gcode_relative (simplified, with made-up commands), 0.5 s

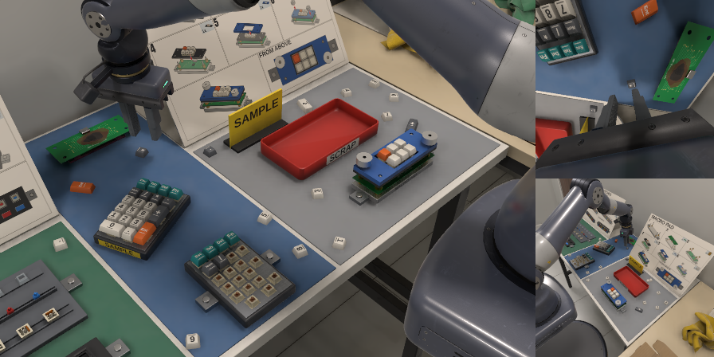R 682 113 860, 3 -11 -99, 93 38 -1, 28. Base. Camera -10 604 1477, 49 -57 -66, -76 -65 0

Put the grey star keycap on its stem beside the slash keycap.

G91 G1 X15.0 Y-3.4 Z-19.6 A-0.2 B0.0 C-3.4 S28.1
